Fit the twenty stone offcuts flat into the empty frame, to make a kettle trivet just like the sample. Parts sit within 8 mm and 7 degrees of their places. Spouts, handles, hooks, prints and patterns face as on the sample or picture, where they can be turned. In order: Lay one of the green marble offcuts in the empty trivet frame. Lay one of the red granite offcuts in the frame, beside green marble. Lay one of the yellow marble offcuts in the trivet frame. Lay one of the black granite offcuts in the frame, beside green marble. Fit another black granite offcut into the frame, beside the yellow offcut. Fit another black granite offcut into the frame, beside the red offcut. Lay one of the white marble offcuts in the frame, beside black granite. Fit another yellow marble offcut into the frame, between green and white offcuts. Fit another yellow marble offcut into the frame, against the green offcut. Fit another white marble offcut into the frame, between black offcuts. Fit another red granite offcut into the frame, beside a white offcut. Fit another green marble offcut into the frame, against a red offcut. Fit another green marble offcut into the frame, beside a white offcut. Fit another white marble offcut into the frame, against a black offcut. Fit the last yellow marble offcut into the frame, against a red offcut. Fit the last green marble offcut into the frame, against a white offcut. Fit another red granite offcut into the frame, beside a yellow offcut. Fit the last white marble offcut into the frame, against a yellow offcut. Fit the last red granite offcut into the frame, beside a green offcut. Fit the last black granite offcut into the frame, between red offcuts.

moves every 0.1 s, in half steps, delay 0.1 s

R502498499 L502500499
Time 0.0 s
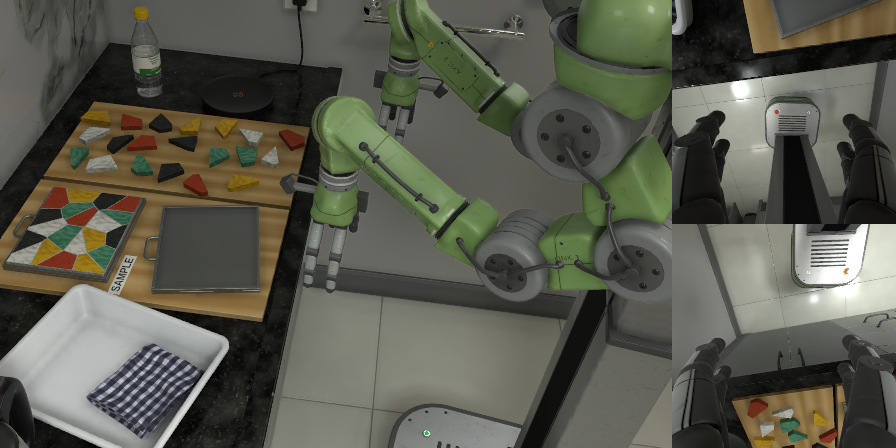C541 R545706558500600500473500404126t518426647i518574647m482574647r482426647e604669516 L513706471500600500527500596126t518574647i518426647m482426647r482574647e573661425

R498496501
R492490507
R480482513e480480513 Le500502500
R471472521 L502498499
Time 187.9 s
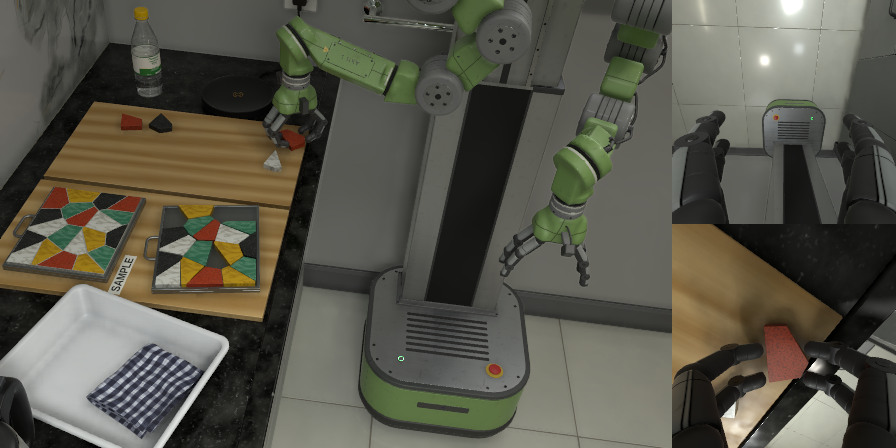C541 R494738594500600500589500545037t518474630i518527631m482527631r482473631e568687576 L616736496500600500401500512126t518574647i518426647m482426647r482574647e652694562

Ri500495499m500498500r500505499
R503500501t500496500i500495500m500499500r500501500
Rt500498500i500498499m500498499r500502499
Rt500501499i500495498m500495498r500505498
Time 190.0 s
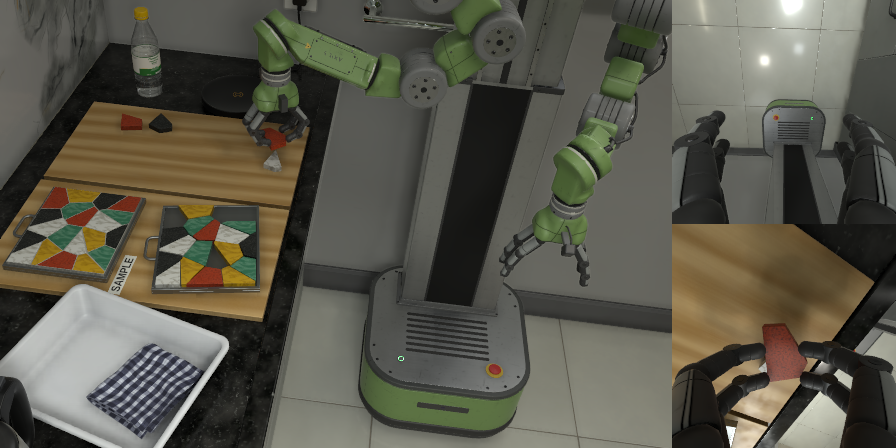C541 R483729579501600500593499538031t518475630i518522631m482525631r482476631e557685579 L616736496500600500401500512126t518574647i518426647m482426647r482574647e652694562

R427498403498516501500
R427498403499516503500
R427498403499514503500
R427498403498514501500
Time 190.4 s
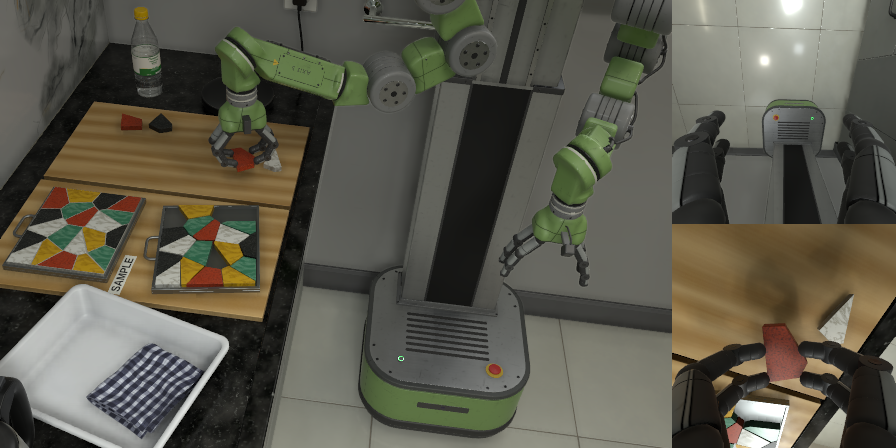C541 R467729558501600501596499527031t518475630i518522631m482525631r482476631e539686575 L616736496500600500401500512126t518574647i518426647m482426647r482574647e652694562

R427498403497516502500
R428496405497516504500
R433496414497514504500
R441496423497512504500
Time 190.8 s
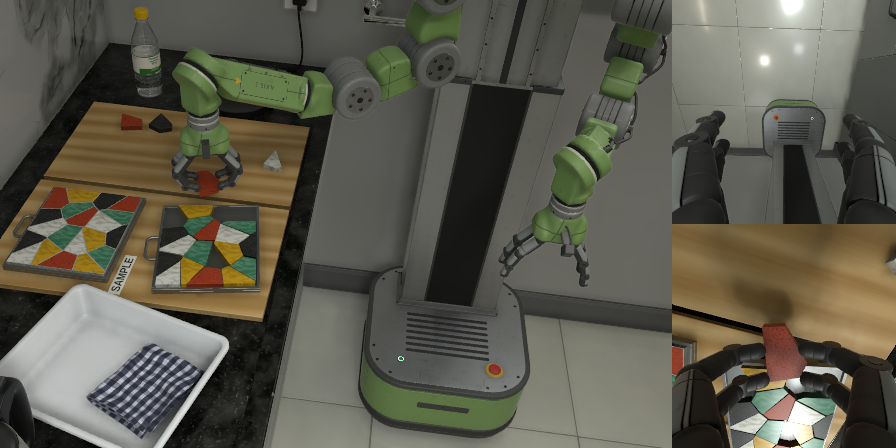C541 R449729534501600501599499515031t518475630i518522631m482525631r482476631e516683561 L616736496500600500401500512126t518574647i518426647m482426647r482574647e652694562

R454496439499510503500
R465498453498506501500
R476504470497504502500
R486508483497504504500
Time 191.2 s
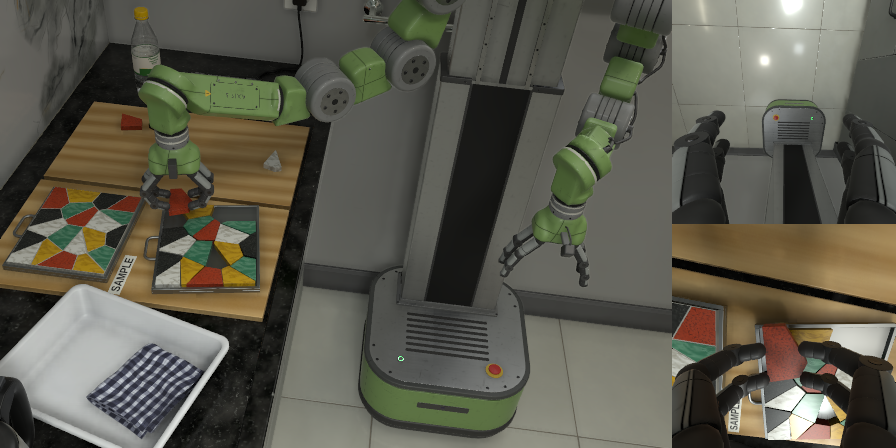C541 R440729522501600501600499509031t518475630i518522631m482525631r482476631e508680555 L616736496500600500401500512126t518574647i518426647m482426647r482574647e652694562

R493510492
R497510499
R500506500
hold
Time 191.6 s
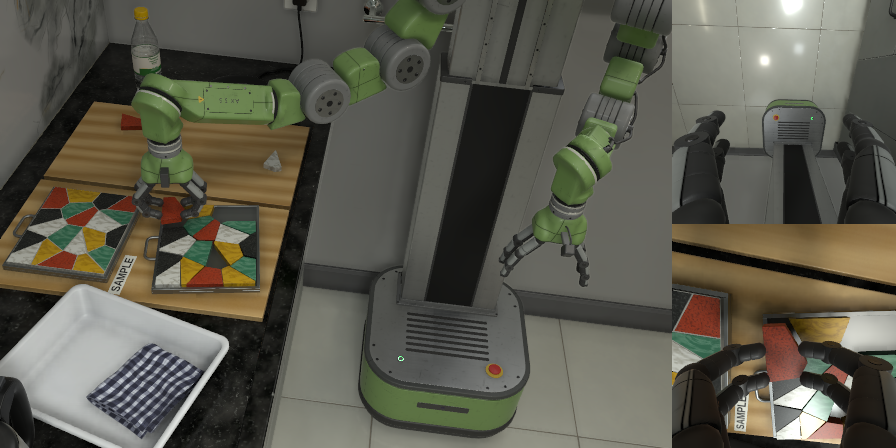C541 R438731519500600500600500507031t518475630i518522631m482525631r482476631e506680554 L616736496500600500401500512126t518574647i518426647m482426647r482574647e652694562

hold
R502498503
hold
hold
hold
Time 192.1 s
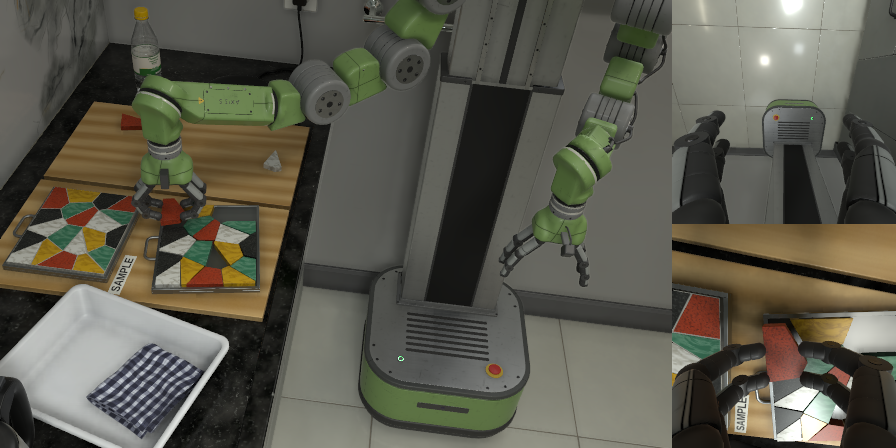C541 R438732519500600500600500507031t518475630i518522631m482525631r482476631e506680554 L616736496500600500401500512126t518574647i518426647m482426647r482574647e652694562

hold
hold
R504496503r500507497
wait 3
R504498503
R505498502500502500500
R506500503
R506502503500502500500
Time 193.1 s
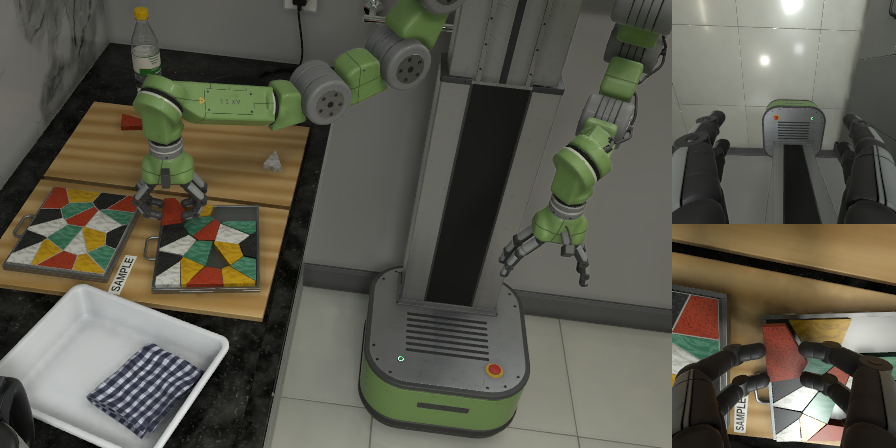C541 R438732520500600500600500507031t518475630i518522631m482525631r482476631e507681554 L616736496500600500401500512126t518574647i518426647m482426647r482574647e652694562

R504504503
R503506501
R503508501
R503508501
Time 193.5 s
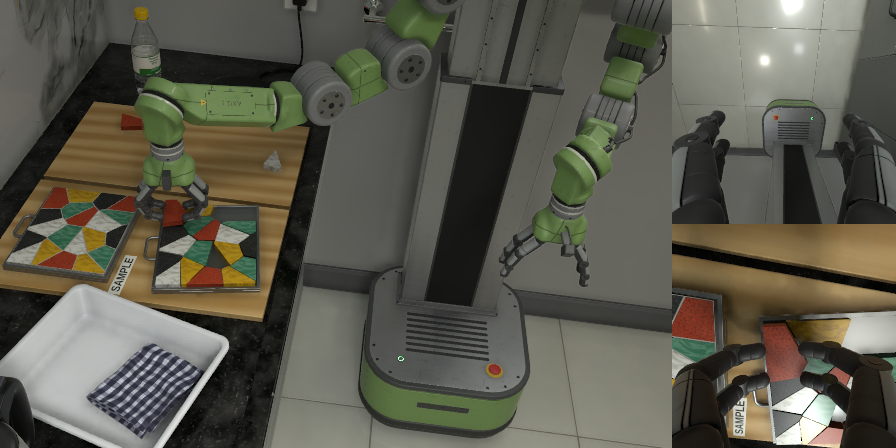C541 R439733520500600500600500506031t518475630i518522631m482525631r482476631e507681554 L616736496500600500401500512126t518574647i518426647m482426647r482574647e652694562

R501506502
R501504502i500497499m500496498r500505498
Rt500501500i500499500m500499500r500502500
Rt500499500i500501500m500501500r500499500
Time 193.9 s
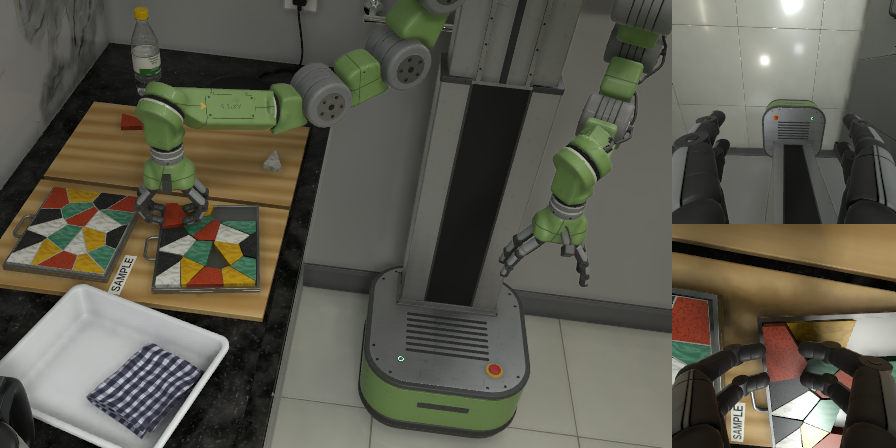C541 R439735520500600500600500506031t518475630i518522631m482525631r482476631e507682554 L616736496500600500401500512126t518574647i518426647m482426647r482574647e652694562

R504498503t500498500i500502500m500502500r500498500
Rt500497500i500503500m500503500r500497500
Ri500505500r500497500
hold
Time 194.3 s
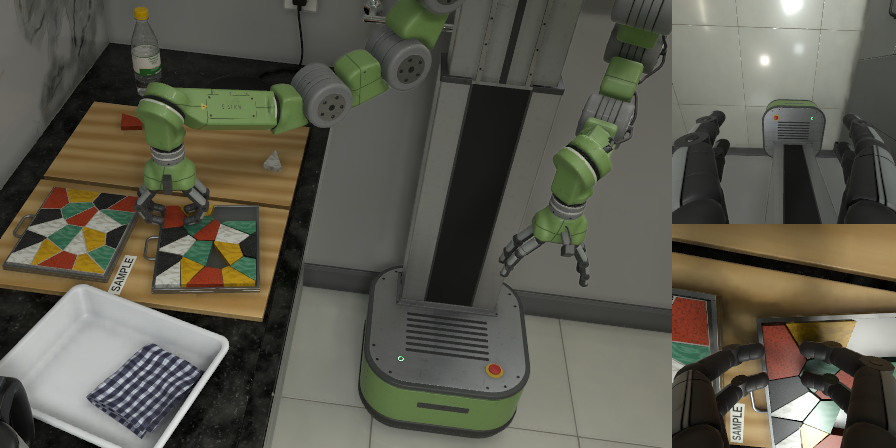C541 R439735520500600500600500506034t518473630i518524631m482526631r482475631e507682554 L616736496500600500401500512126t518574647i518426647m482426647r482574647e652694562

hold
hold
hold
R501492502
R504486503
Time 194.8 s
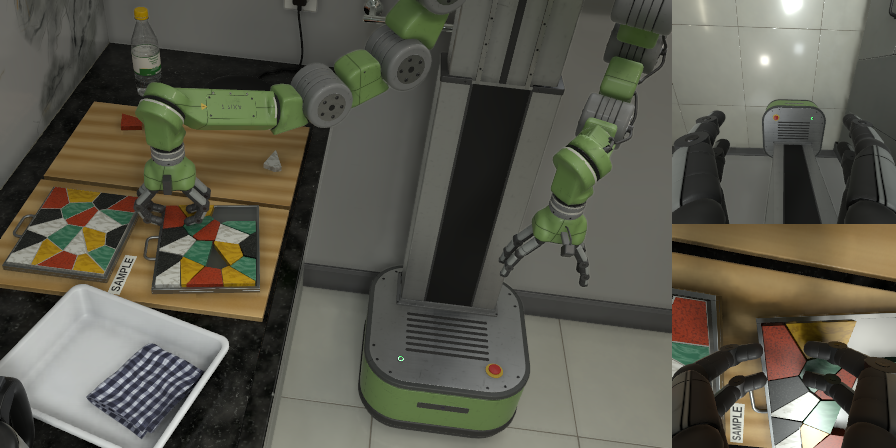C541 R439735520500600500600500506039t518472630i518528631m482528631r482473631e507682554 L616736496500600500401500512126t518574647i518426647m482426647r482574647e652694562

R509480509
R518478520500498500500t501505500i500497500m500497500r500503500
R531478535500496500500t501506500i500495500m500495500r500505500
R544482551500496500500i500495500m500495500
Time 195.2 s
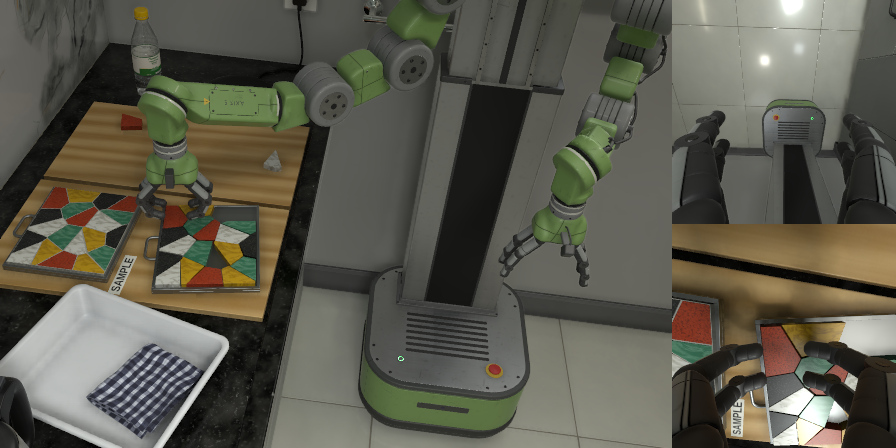C541 R440732522500600500600500507038t518473630i518527631m482527631r482473631e509682555 L616736496500600500401500512126t518574647i518426647m482426647r482574647e652694562

R559488568500494500500t500501500i500497499m500498499r500502499
R571494582502492499500t500499500i500498500m500498500r500501500
R581498592501490497500t500498500i500498499m500498499r500502499
R587500598501490497500t500501499i500495498m500495498r500505498
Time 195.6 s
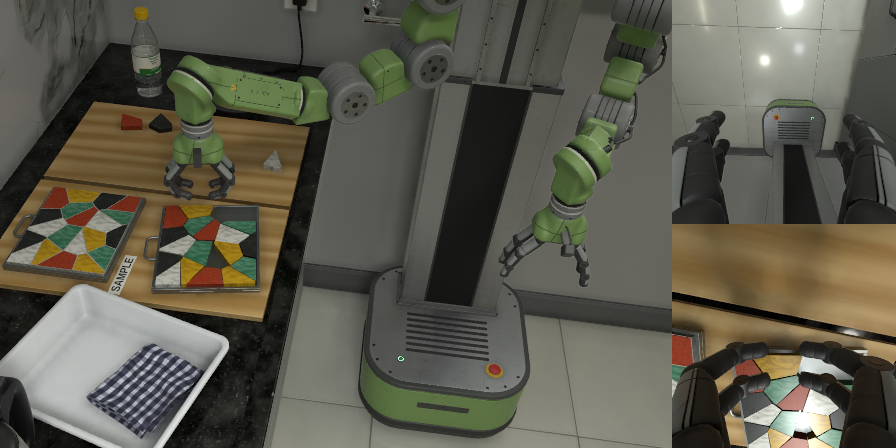C541 R452730535499600500599501511030t519477630i518523630m482523630r482477630e522686564 L616736496500600500401500512126t518574647i518426647m482426647r482574647e652694562

R589500601502490499500t499500500i500499500m500499500r500501500
R587500598502490499500t500503499i500496499m500497499r500503499
R579500588501490497500t500501500i500502501m500502501r500498501
R568502576503492496500t500501501r500498501
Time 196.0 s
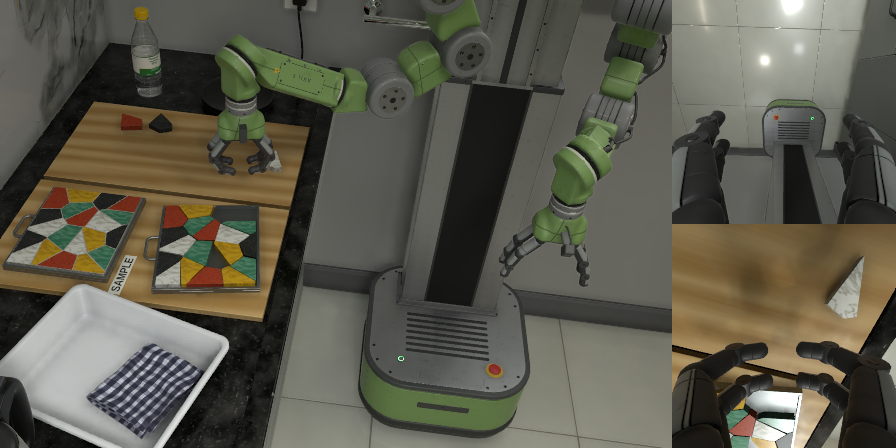C541 R470729556499600499598502518027t518477630i518520630m482520630r482480630e543689575 L616736496500600500401500512126t518574647i518426647m482426647r482574647e652694561

R553508562503494496500m500502501
R541514548502494499500
R528514533
R518512520
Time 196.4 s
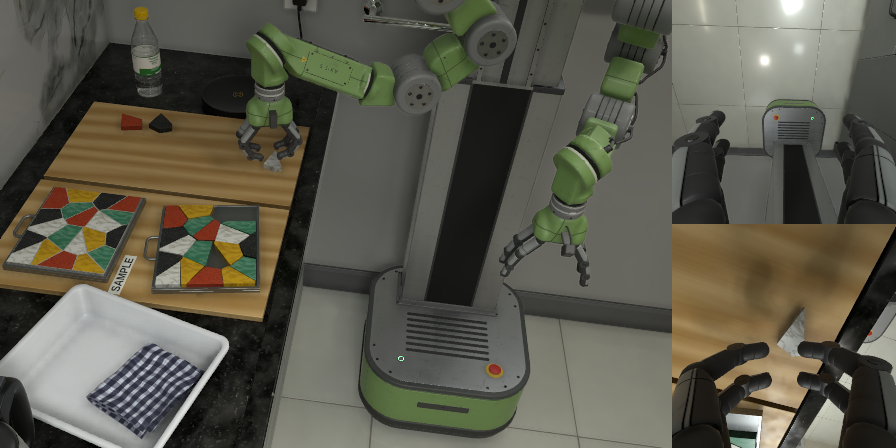C541 R482731569499600499597501523027t518478631i518521630m482522630r482478630e556689579 L616736496500600500401500512126t518574647i518426647m482426647r482574647e652694561

R509508509
R504506503
hold
hold
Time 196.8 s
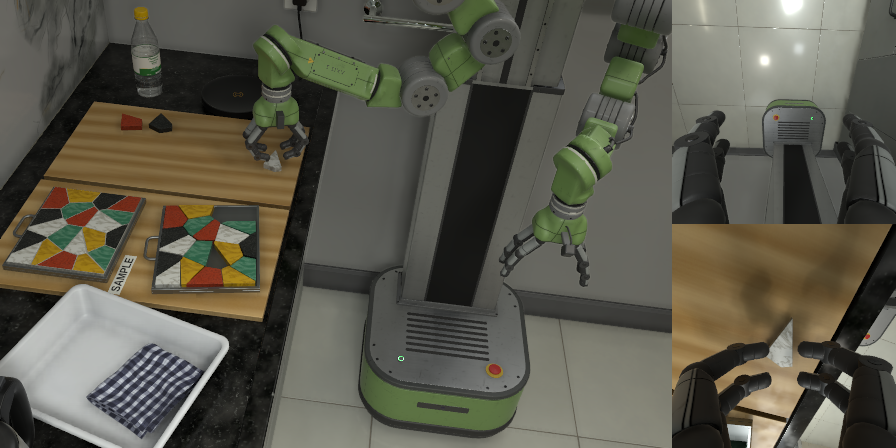C541 R485733572499600500597501524027t518478631i518522630m482522630r482478630e559690579 L616736496500600500401500512126t518574647i518426647m482426647r482574647e652694562

hold
hold
hold
R500500500
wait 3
R501506502
R499512503
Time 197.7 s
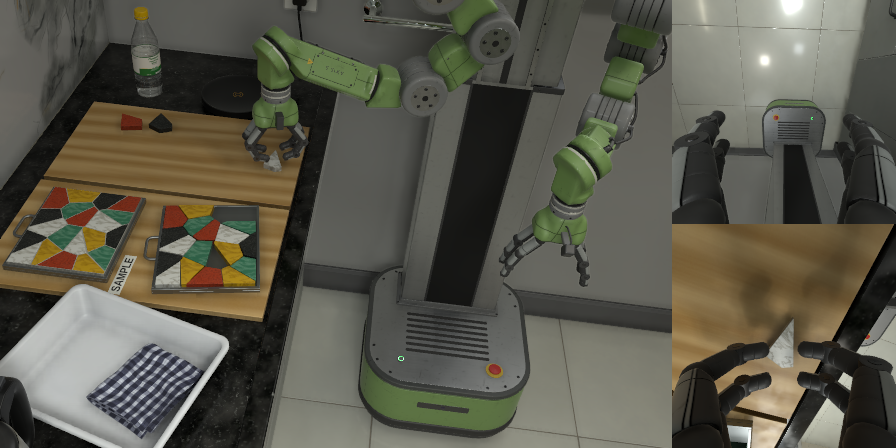C541 R484733572500600500597500524027t518478631i518522630m482522630r482478630e559690579 L616736496500600500401500512126t518574647i518426647m482426647r482574647e652694562

R499516503
R499518503
R501516502
R503512501t500504499i500498500m500497500r500503500
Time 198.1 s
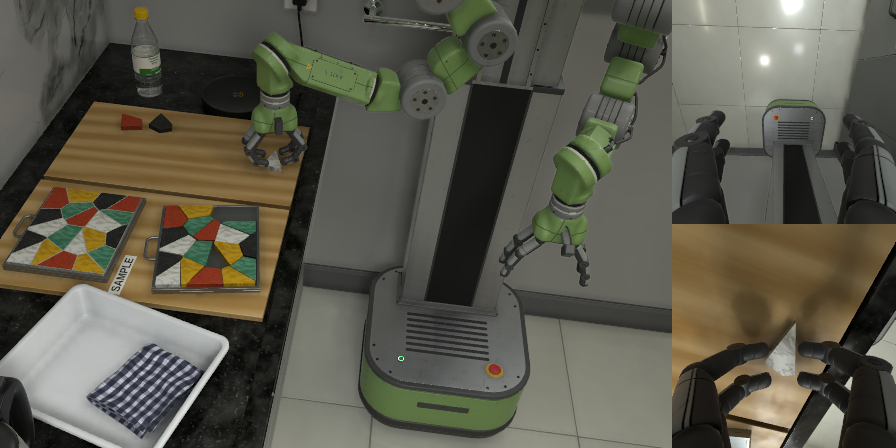C541 R484737572500600500597500524027t518478631i518522630m482522630r482478630e559692579 L616736496500600500401500512126t518574647i518426647m482426647r482574647e652694562

Rt500506499i500495500m500495500r500505500
R501500502500500500500
Rt500503500i500495500m500495500r500505500
Rt500499500i500495500m500495500r500505500
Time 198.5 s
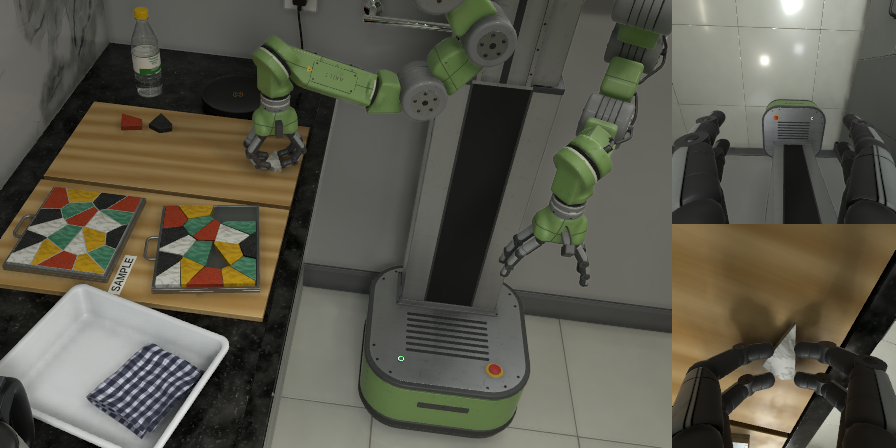C541 R484738572500600500597500524018t518483630i518518630m482518630r482482631e559692579 L616736496500600500401500512126t518574647i518426647m482426647r482574647e652694562

Ri500498499m500498499r500503499
Rt500500499i500496498m500496498r500505497
Rm500496497
Ri500498498m500497498r500504497
R501496502i500498499
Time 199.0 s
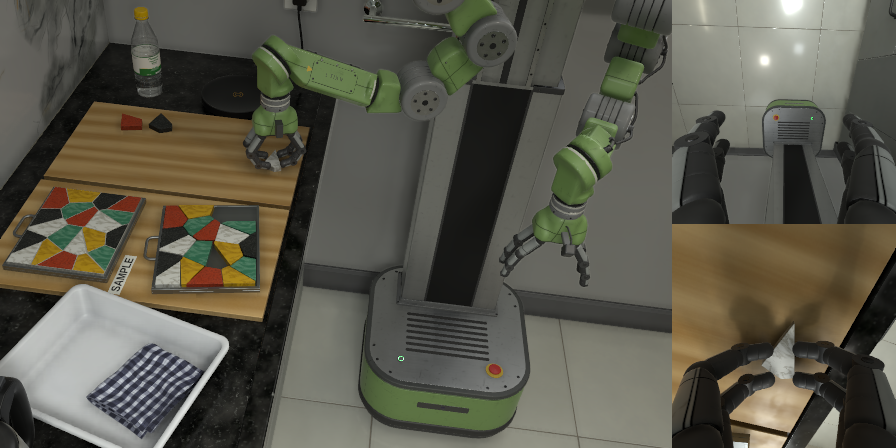C541 R484738572500600500597500524018t518483630i518516630m482516630r482482631e559692579 L616736496500600500401500512126t518574647i518426647m482426647r482574647e652694562

R501490502m500498499r500504498
R500482500
R502478499
R500474491
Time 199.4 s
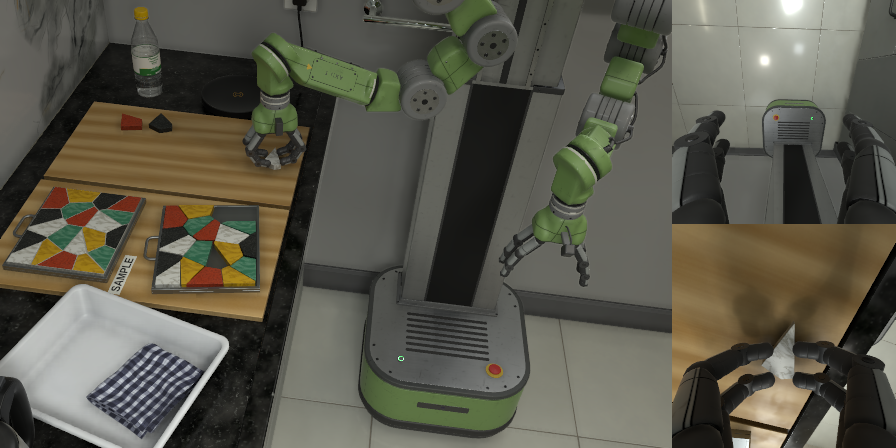C541 R484736572500600500597500524018t518483630i518517630m482517630r482482631e559691579 L616736496500600500401500512126t518574647i518426647m482426647r482574647e652694562

R495472480500498500500
R489474460500494500500
R483478441500492500500
R478484420499490498500
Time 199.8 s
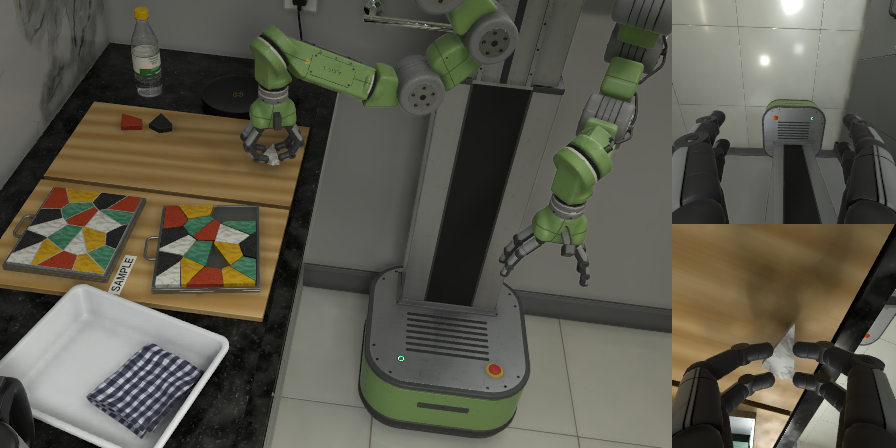C541 R483731567500600500597500526018t518483630i518517630m482517630r482482631e556689579 L616736496500600500401500512126t518574647i518426647m482426647r482574647e652694562

R475488402499488498500
R471494388498486501500i500497499m500497499r500505498e444490470
R468498382498486501500t500502499i500496498
R469498380498486501500m500496498r500506497
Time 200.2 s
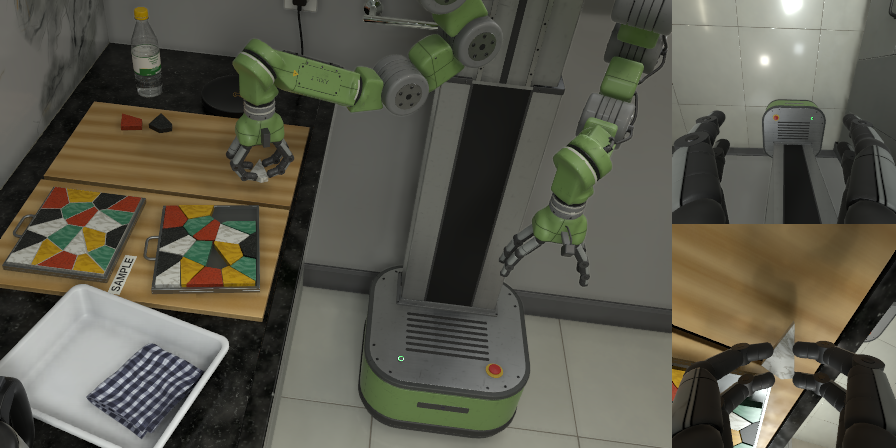C541 R477729547501600501594499534018t518483630i518516630m482517630r482482631e545687574 L616736496500600500401500512126t518574647i518426647m482426647r482574647e652694562

R469498380498486501500
R468498381497484502500
R468498381497484502500
R471496390497486502500
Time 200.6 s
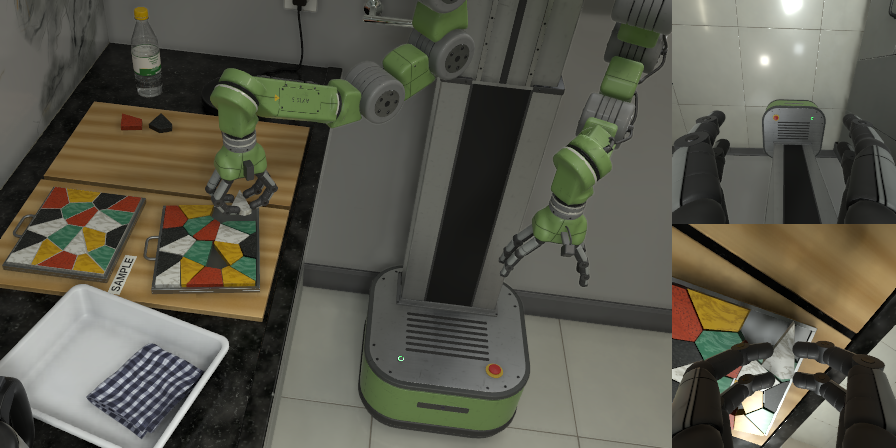C541 R470729521501600501590499544018t518483630i518516630m482517630r482482631e531685562 L616736496500600500401500512126t518574647i518426647m482426647r482574647e652693562

R476496404497488502500
R480496424497490502500
R486498442498494501500
R490504462498496501500
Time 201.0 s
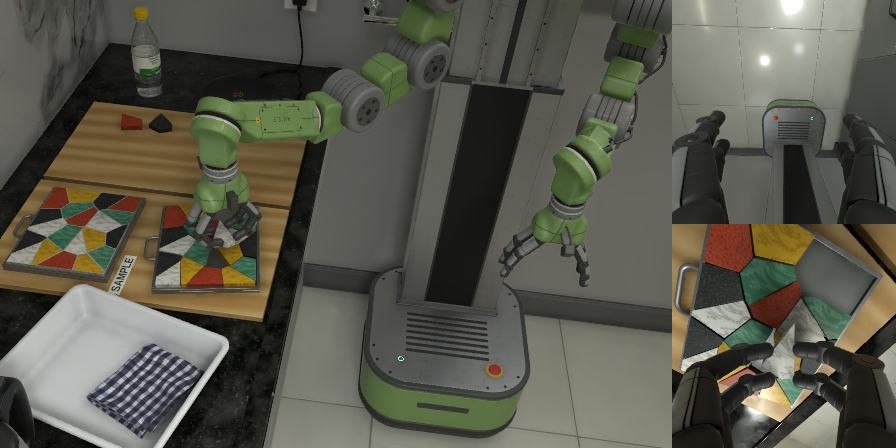C541 R464729499501600501585499553018t518483630i518516630m482517630r482482631e521681548 L616736496500600500401500512126t518574647i518426647m482426647r482574647e652693562

R494510476
R496510489497498502500
R500508496t500501499i500498499m500498499r500504498
R501506502
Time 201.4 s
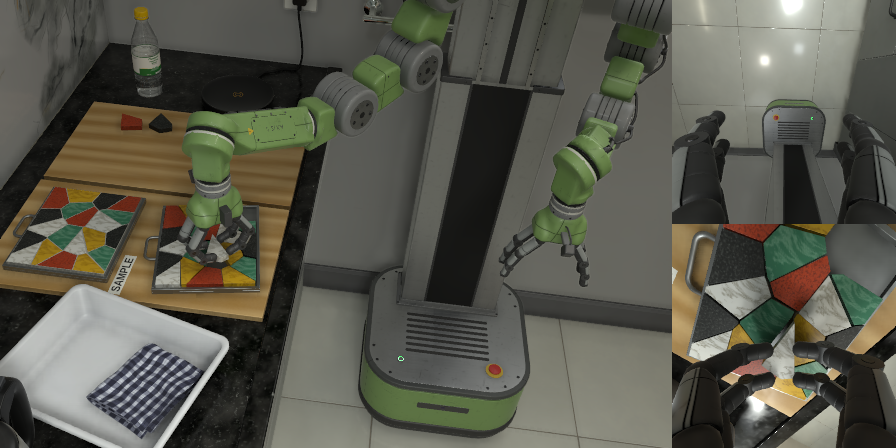C541 R462731493501600500584499555018t518483630i518516630m482517630r482482631e518680544 L616736496500600500401500512126t518574647i518426647m482426647r482574647e652693562

hold
R501500502
hold
hold
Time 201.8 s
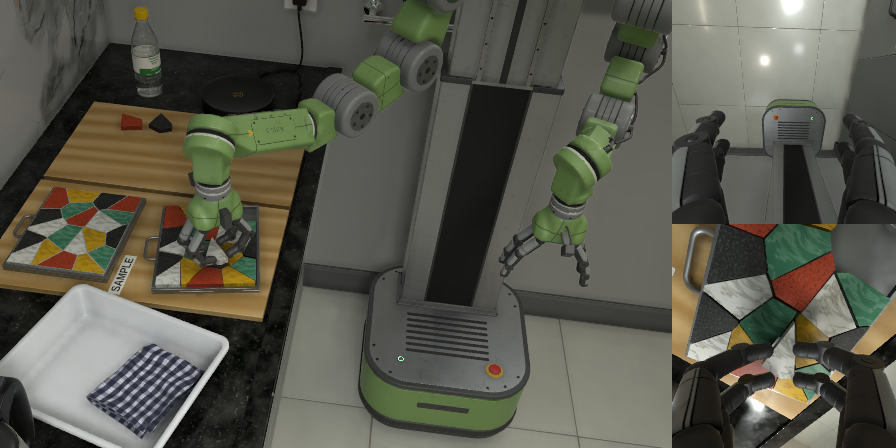C541 R462732492500600500584500555018t518483630i518517630m482517630r482482631e519681544 L616736496500600500401500512126t518574647i518426647m482426647r482574647e652693562

hold
hold
hold
R504496503
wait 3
R504500503
R505502504
R505504504
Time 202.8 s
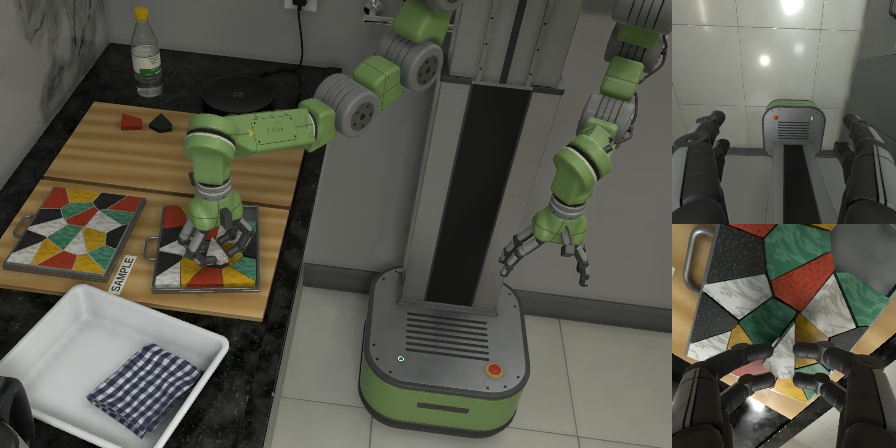C541 R462732493500600500584500555018t518483630i518517630m482517630r482482631e519681544 L616736496500600500401500512126t518574647i518426647m482426647r482574647e652693562

R504506503
R503508501
R501510502r500503499
R501508502
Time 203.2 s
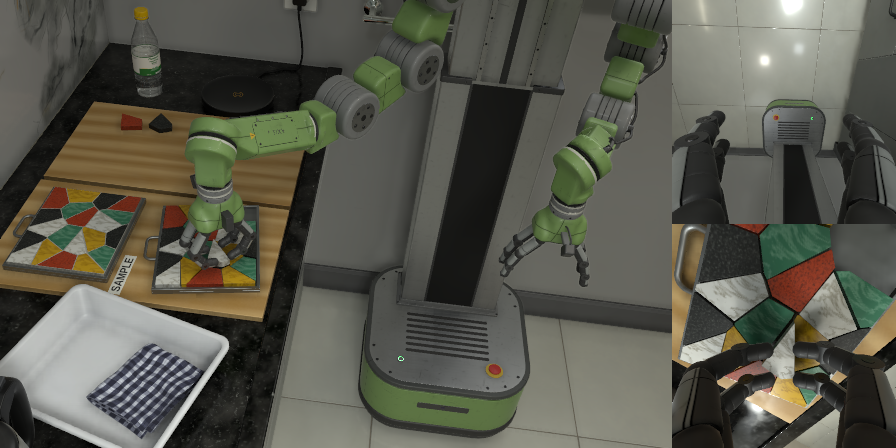C541 R463734493500600500584500555018t518483630i518517630m482517630r482482631e519682545 L616736496500600500401500512126t518574647i518426647m482426647r482574647e652693562

R501504502
R503500501t500501500i500499500m500499500r500501500
R503500501t500499500i500501500m500501500r500499500
Rt500498500i500502500m500502500r500498500
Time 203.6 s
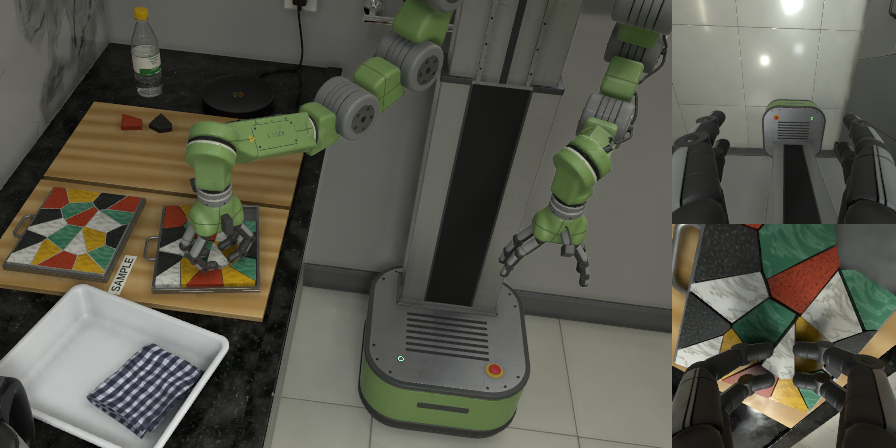C541 R463735493500600500584500555018t518483630i518517630m482517630r482482631e519683545 L616736496500600500401500512126t518574647i518426647m482426647r482574647e652693562

Rt500497500i500503500m500503500r500497500
hold
Ri500502500
Rm500501500
hold
Rt500500501
hold
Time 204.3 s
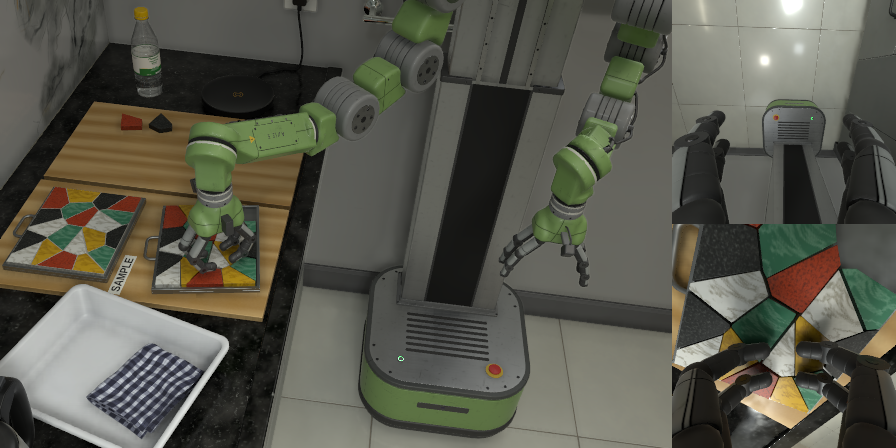C541 R463736493500600500584500555024t518480630i518520630m482520630r482479631e519683545 L616736496500600500401500512126t518574647i518426647m482426647r482574647e652693562

R502496503
R502490503
R501482502
R503470501
R503460501
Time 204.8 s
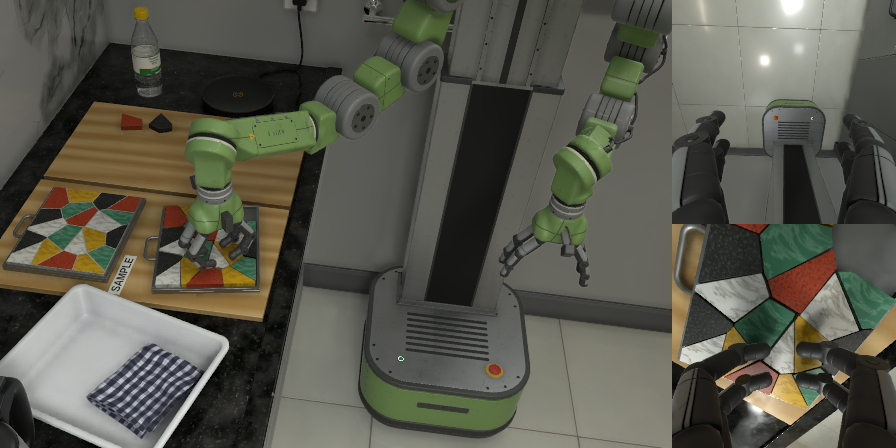C541 R463733493500600500584500555024t518480631i518520630m482520630r482479631e519682545 L616736496500600500401500512126t518574647i518426647m482426647r482574647e652693562

R503458501
R503462501
R501472502
R502484503
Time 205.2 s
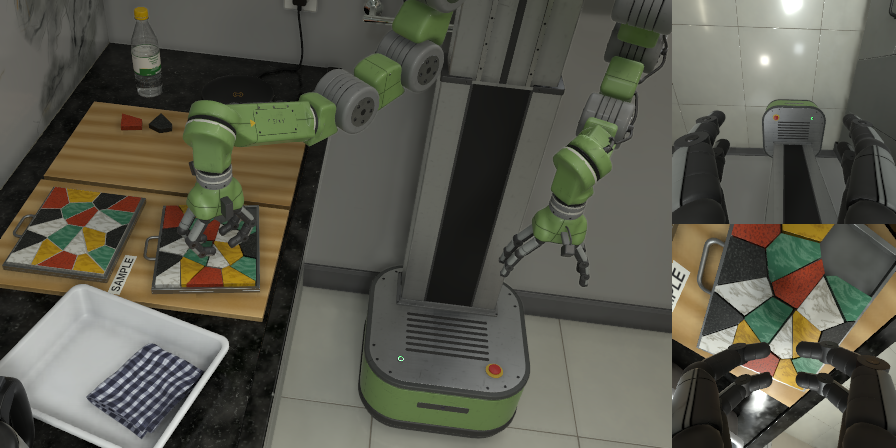C541 R463725493500600500584500555024t518480631i518520630m482520630r482479631e519679544 L616736496500600500401500512126t518574647i518426647m482426647r482574647e652693562

hold
hold
hold
B500497500
B501486500
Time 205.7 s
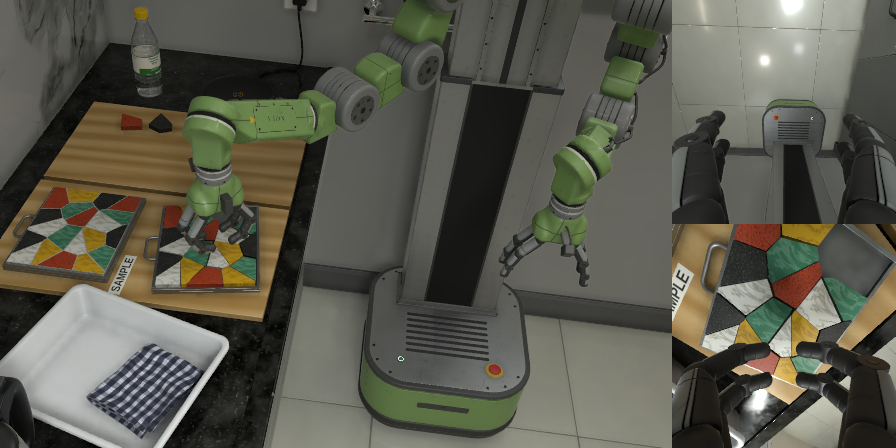C541 R463724493500600500584500555024t518480631i518520630m482520630r482479631e519678544 L616736496500600500401500512126t518574647i518426647m482426647r482574647e652693562

B502475500
R492502502 B503470499
B502475499
B501487499
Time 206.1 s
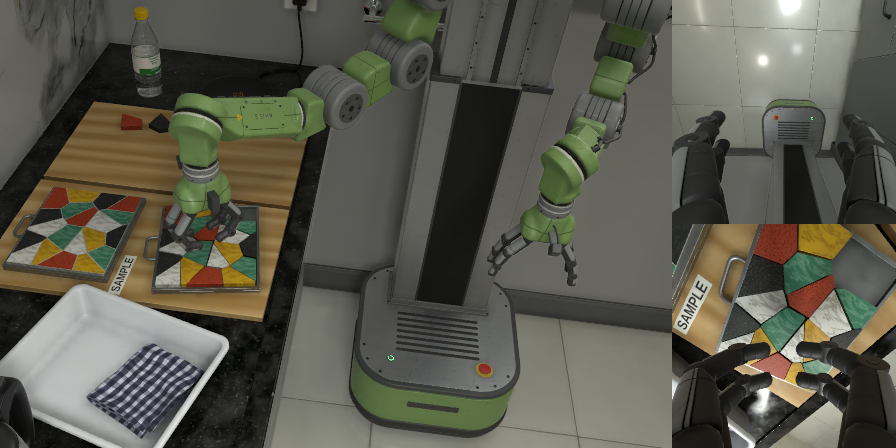C541 R455724493500600500584500555024t518480631i518520630m482520630r482479631e510678544 L608736496500600500401500512126t518574647i518426647m482426647r482574647e643693562

R510494501501500502500
hold
hold
hold
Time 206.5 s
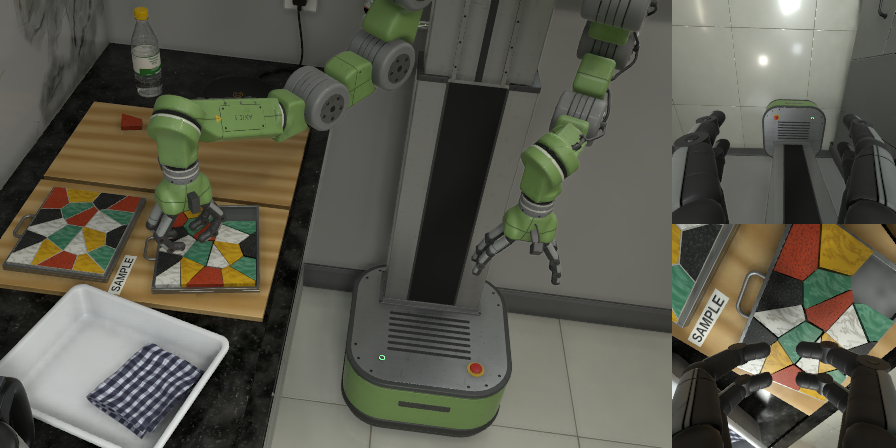C541 R450724494500600500584500554024t518480631i518520630m482520630r482479631e507678545 L604736497500600500401500512126t518574647i518426647m482426647r482574647e640693562

hold
hold
hold
hold
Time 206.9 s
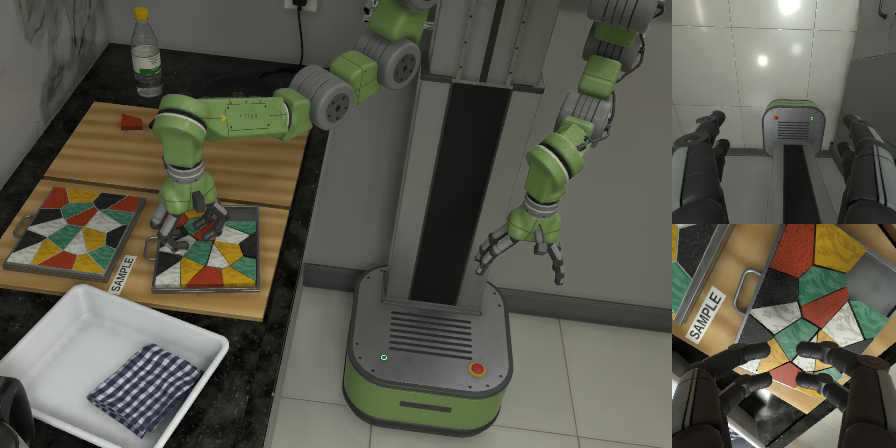C541 R451724494500600500584500554024t518480631i518520630m482520630r482479631e507678544 L604736496500600500401500512126t518574647i518426647m482426647r482574647e640693562

hold
R501496511500506500500t500497500i500503500m500503500r500498499
R490500524500514500500t500492500i500508500m500508500r500493499
R481502543500526500500
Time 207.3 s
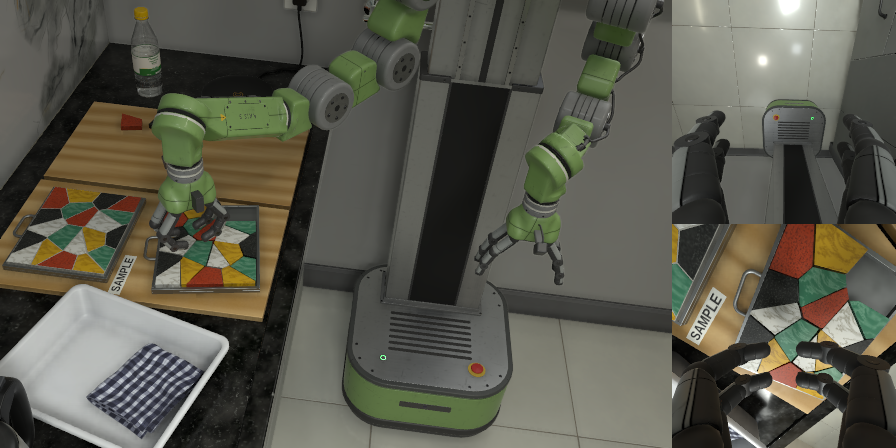C541 R451724494500600500585500553025t518479631i518520630m482520630r482479631e506678545 L604736497500600500401500512126t518574647i518426647m482426647r482574647e640693562

R476502559500538500500r500494500
R466502579500552500500m500503500
R461502595500564500500
R457502607500572500500
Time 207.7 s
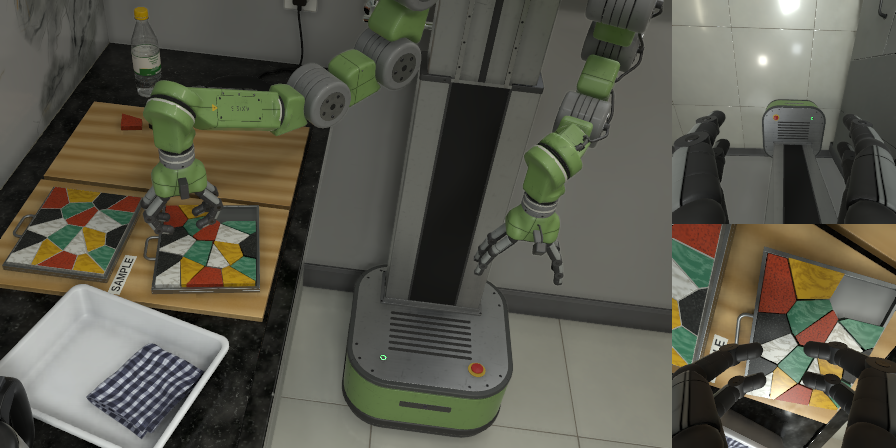C541 R445725506500600500596500528040t518472631i518528630m482528630r482472630e505680551 L604736497500600500401500512126t518574647i518426647m482426647r482574647e640693562

R452502614500576500500
R450504615500578500500
R451504617502578499500
R451504617503578501500
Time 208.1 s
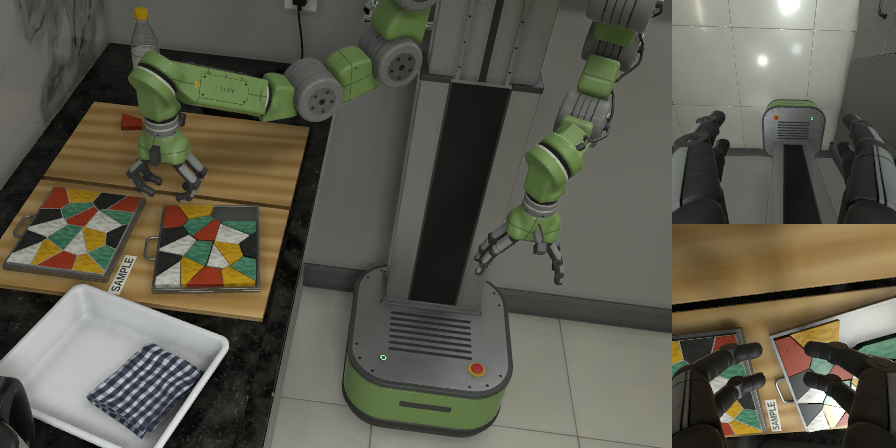C541 R434726530500600499596500472040t518472631i518528630m482528630r482472630e502683561 L604736497500600500401500512126t518574647i518426647m482426647r482574647e640693562

R450502615501578502500
R450504615501578502500
R451502617500576500500
R451502617500576500500
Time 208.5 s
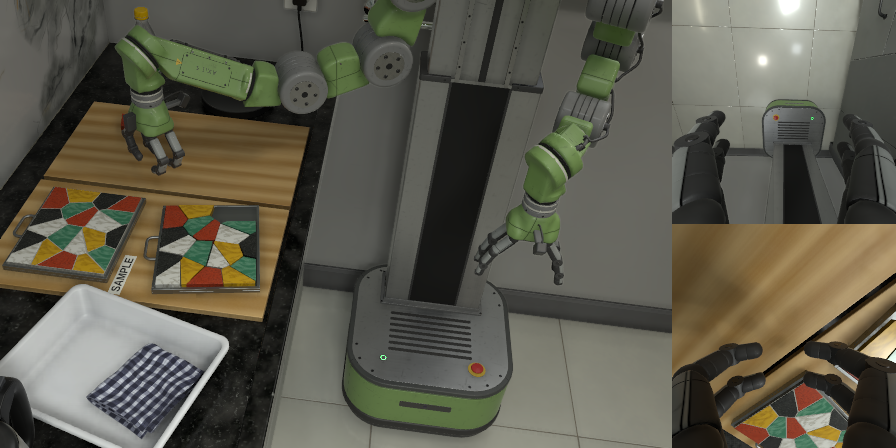C541 R423727555500600500564500423040t518472631i518528630m482528630r482472630e496685570 L604736497500600500401500512126t518574647i518426647m482426647r482574647e640693562

R451504617501578502500
R450504615503578501500
R452502614501576502500
R456500602501568502500
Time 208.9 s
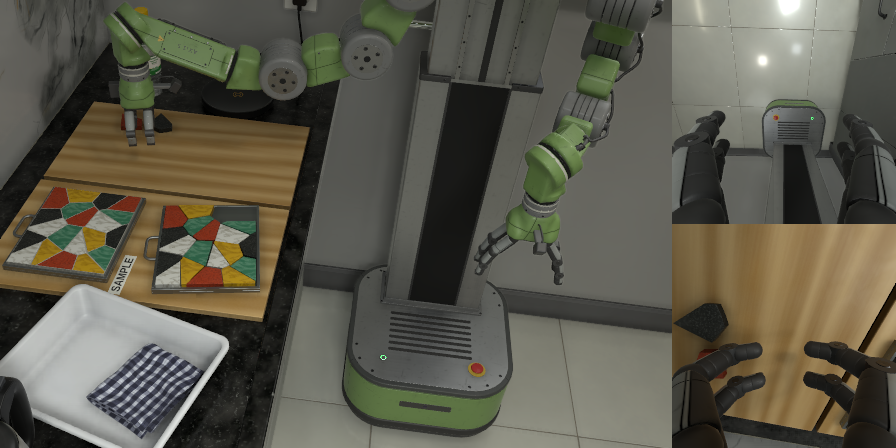C541 R412728580501600500511499401040t518472631i518528630m482528630r482472630e487683580 L604736497500600500401500512126t518574647i518426647m482426647r482574647e640694562

R464502587501560502500
R470506569501548502500
R479512553501536502500
R487514535501524502500
